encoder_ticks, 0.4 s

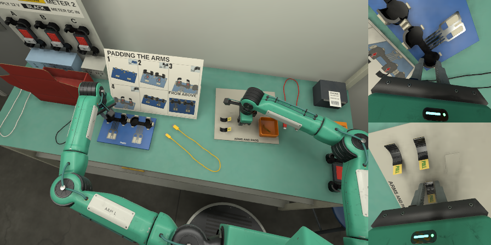R joints 90 1 -95 72 92 -85 -26, 614 103 18, -1 0 -100, 99 11 -1, 25. L joints 89 82 -90 73 -90 90 -142, 511 722 48, -1 0 -100, -73 69 1, 28. Torso joints 555. Base. Camera 145 271 996, 38 9 -92, 20 -98 -1
3067,2065,967,2867,3090,1080,1755,25,3062,2980,1026,2881,1021,3067,433,28,555,0,0,2048

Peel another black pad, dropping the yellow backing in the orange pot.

3066,2064,966,2864,3090,1079,1753,19,3062,2978,1025,2879,1022,3067,432,39,555,0,0,2048
